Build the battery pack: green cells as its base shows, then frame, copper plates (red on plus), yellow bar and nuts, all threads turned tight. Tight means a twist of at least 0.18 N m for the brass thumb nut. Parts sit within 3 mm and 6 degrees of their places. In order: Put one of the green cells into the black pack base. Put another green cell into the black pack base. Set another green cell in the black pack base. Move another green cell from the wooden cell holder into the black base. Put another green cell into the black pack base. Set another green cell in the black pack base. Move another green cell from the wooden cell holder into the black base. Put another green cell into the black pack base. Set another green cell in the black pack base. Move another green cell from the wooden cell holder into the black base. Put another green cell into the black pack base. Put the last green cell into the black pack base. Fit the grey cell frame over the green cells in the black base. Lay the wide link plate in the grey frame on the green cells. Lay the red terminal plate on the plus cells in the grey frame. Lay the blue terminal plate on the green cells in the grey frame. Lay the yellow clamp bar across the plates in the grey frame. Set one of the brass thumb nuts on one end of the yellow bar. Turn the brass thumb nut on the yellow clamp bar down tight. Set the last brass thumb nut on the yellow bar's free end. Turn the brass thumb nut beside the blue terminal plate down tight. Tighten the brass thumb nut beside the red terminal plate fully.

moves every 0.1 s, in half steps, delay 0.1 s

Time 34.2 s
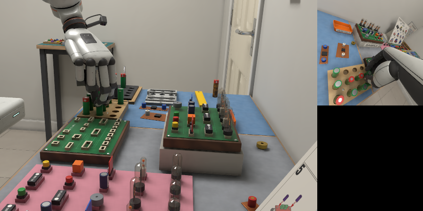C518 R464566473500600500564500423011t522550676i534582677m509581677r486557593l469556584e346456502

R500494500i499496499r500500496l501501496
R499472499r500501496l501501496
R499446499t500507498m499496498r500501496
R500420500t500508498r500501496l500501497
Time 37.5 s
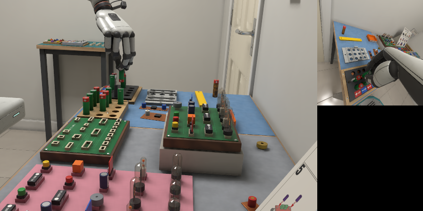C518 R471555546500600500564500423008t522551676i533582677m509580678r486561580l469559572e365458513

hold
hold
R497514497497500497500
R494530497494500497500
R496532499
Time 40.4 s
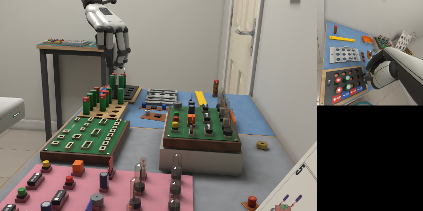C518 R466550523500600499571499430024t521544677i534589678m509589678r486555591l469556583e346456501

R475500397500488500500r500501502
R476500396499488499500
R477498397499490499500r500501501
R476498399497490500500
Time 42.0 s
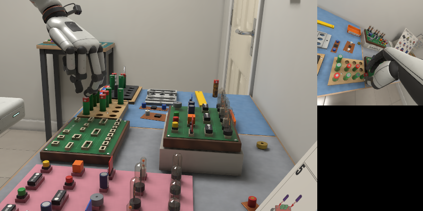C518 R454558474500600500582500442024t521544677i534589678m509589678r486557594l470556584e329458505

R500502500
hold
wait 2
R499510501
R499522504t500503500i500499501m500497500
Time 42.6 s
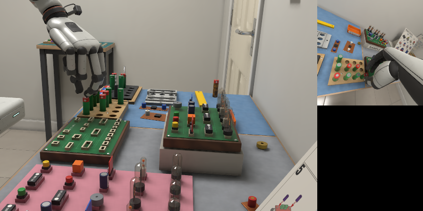C518 R454559474500600500582500442024t521544677i534589678m509589678r486557594l470556584e329458505

R500526503t500506500i500496501m500495500
R500524500i500495500m500495500
R499520499t500505500i500493500m500495500
R499514499t500505500i500493500m500495500
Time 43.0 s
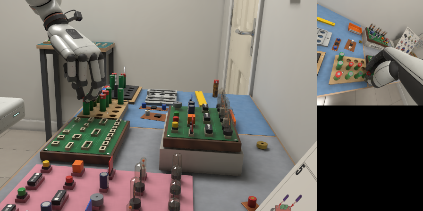C518 R454564475500600500582500442015t522549677i534585679m509585678r486557594l470556584e331457505

Rt500505500i500494500m500495500
Rt500503499i499498499m500499499
Rt500508497i499497498m500498498r500501498l500500498
R500502500t501513495i499495497m500496497r500500496l501500496
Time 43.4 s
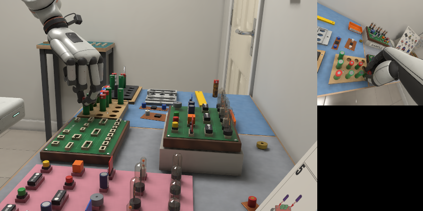C518 R454566474500600500582500442010t522551677i534581679m509582678r486557594l470556584e332457505

Ri499493498m500494498r500500496l501501496
Rr500500496l501501496
R500494500i498493498m500494498r500500496l501501497
R500472500r500501496l501501497
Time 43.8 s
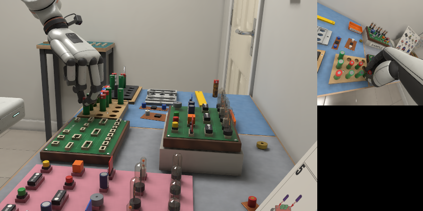C518 R454566474500600500582500442008t521552676i534581678m509582678r486557588l470557579e332457505

R500444500r500501496l500501497
R499420501
R500410508r500501496l500501497
R505432541
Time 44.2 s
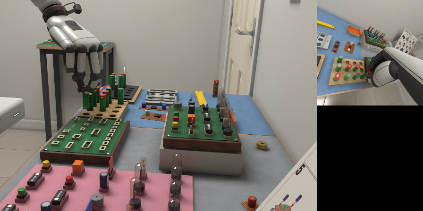C518 R454553475500600500582500442008t521552676i534580678m509582678r486558584l470558576e325459506

R510466579r499501497l500501497
R513490599
R513498602r499502498
R513500604
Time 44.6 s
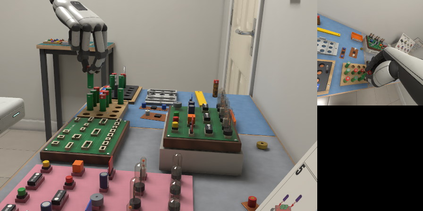C518 R456546489500600499582499442008t521552676i534580678m509582678r486559581l469559573e325459501

R511500606
R513500607
R514502606
R513502604
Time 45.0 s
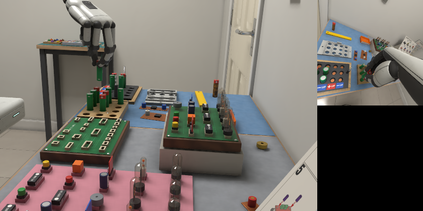C518 R459545511500600499581499442008t521552676i534580678m509582678r486560580l469559572e332457497

R511504600
R510518590
R510534573
R505542541
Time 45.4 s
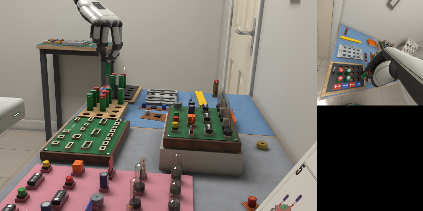C518 R462548535500600498582499442008t521552676i534580678m509582678r486560580l469559572e347456501

R502538513
R499524499
R499510496
Rt503512497m499494497r500501499
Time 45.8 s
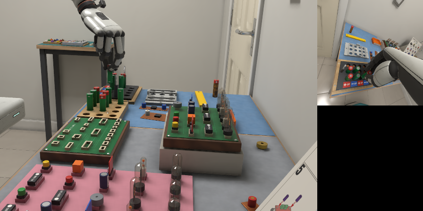C518 R462555539500600499582500442008t521552676i534580678m509582678r486560580l469559572e349456503

hold
hold
hold
R497516500499500496500
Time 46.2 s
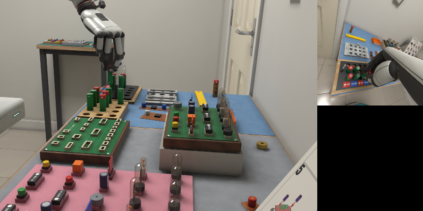C518 R462555538500600500582500442008t522552677i534581678m508581677r486561579l469559572e349456503

R497530500498500493500
R497534500
R499528499500500497500
R499524499
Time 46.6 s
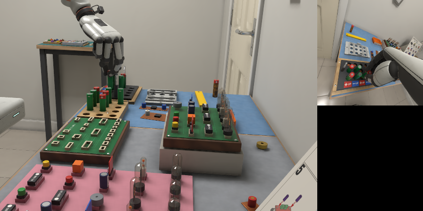C518 R462560539503600499582497442008t522552677i534581678m508581677r486561579l469559572e350456503

R499522499
hold
R499502499
hold
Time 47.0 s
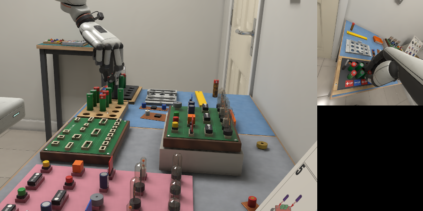C518 R462565539504600499582496442008t522552677i534581678m508581677r486561579l469559572e352456504

Rt501512496m500495498
hold
hold
R500498497
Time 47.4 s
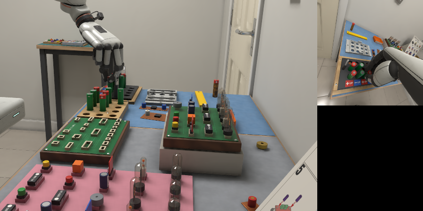C518 R462565539504600499582496442007t522552676i534581678m509581678r486561579l469559572e351456504

hold
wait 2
R499502499t501506499i499496499m500497499
R499504499t500501500i500499500m500499500
Rt500499500i500501500m500501500
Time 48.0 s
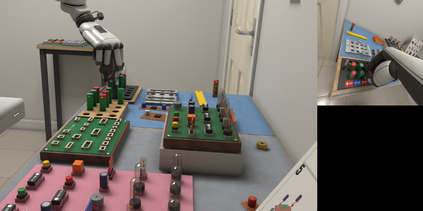C518 R462565538504600499582496442008t522552677i534581679m509581678r486561579l469559572e352456504

Rt500499500i500502500m500502500
R499498499t500498500i500502500m500503500
R500492497t500497500i500503500m500503500
R500472497t500496500i500504500m500504500
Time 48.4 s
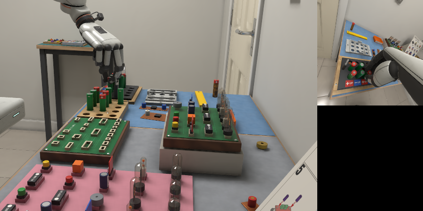C518 R462566538504600499582496442012t521550677i534583679m509584678r486561579l469559572e352456504

R499450496t500499500i500502500m500501500r500499501l500499501
R498434484500502500500t500496500i500504500m500503500r500497504l500499502
R501430467499506501500r500497509l501497508
R503454439500510503500r500499507l501498505
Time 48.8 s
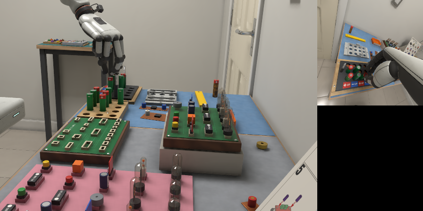C518 R462556537504600499581496442019t521547677i534587679m509587678r486559581l469558573e348456502

R506484414501514501500r500499504
R504498401501514501500i500500499r500500503l501498504
R503500400500514503500
R504500401499514501500r500500503
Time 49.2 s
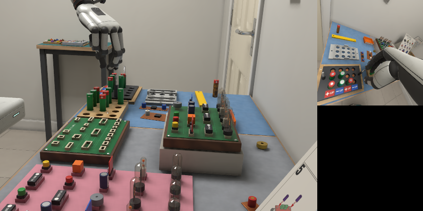C518 R463550521502600500576498435024t521544677i534589678m509589678r486557588l469556579e342456499

R506500402499516501500r500500503l501500502
R504500401499516501500r500500503
R504502401499514501500l500501502
R503516408497510500500
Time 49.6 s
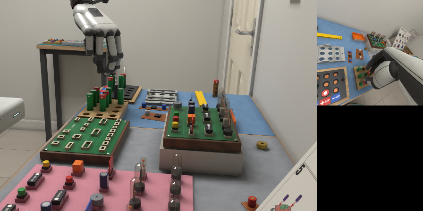C518 R464550497500600501568501426024t521544677i534589678m509589678r486557593l470554583e340456501

R503530422497508500500r500500501
R501538450
R500534477
R500522494
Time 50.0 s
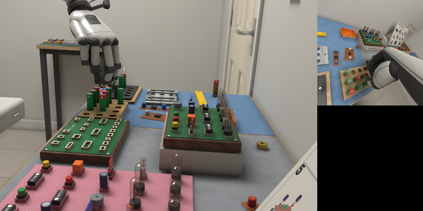C518 R464555484499600501564501424024t521544677i534589678m509589678r486557594l470555585e342456502

R499510499499500499500
R499504499
hold
hold
